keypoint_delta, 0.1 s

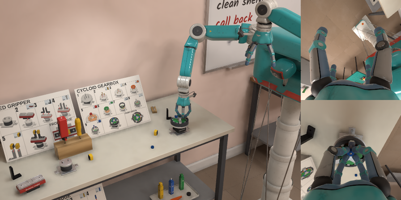R 179 1051 1861, 0 100 0, -12 0 -99, 13, tips 0 -13 122, 13 0 122, 0 14 122, -14 0 123. L 452 544 1433, 0 100 0, -53 0 85, 126, tips 0 73 123, 73 0 123, 0 -73 123, -73 0 123. Base. Camera 1151, -1 45 89, 100 1 0

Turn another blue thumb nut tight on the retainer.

R500497500501500505500500496t500497500i503500500m500503500r497500500 L501500500
